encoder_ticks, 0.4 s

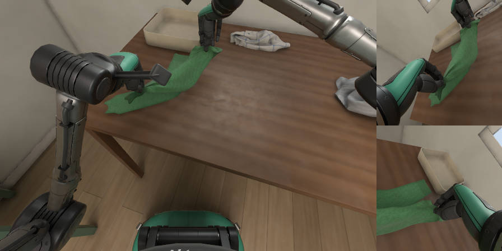R joints 94 26 -73 78 59 -70 35, 673 -56 907, 0 0 -100, 96 28 0, 1, tips 15 36 125, 21 52 126, 2 51 125, -13 47 122, -28 49 109. L joints 29 15 -22 140 -3 -103 27, 478 131 905, 25 1 -97, -97 -3 -25, 0, tips 16 -43 124, 20 -57 125, 5 -53 126, -13 -48 121, -28 -50 109. Torso joints 170. Base. Head 0 45. Camera 173 0 1197, 54 0 -84, 0 -100 0
3119,2349,1212,2936,2720,1252,2447,1,15,36,125,21,52,126,2,51,125,-13,47,122,-28,49,109,2376,2220,1793,3645,2017,875,2355,0,16,-43,124,20,-57,125,5,-53,126,-13,-48,121,-28,-50,109,170,0,0,2048,2048,2559

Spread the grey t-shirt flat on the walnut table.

3120,2232,1189,2803,2717,1302,2407,0,21,80,99,18,26,113,5,39,118,-12,47,122,-28,49,109,2341,2249,1894,3615,2087,899,2323,0,21,-82,100,20,-36,115,5,-39,119,-13,-48,121,-27,-50,109,170,0,0,2048,2048,2558
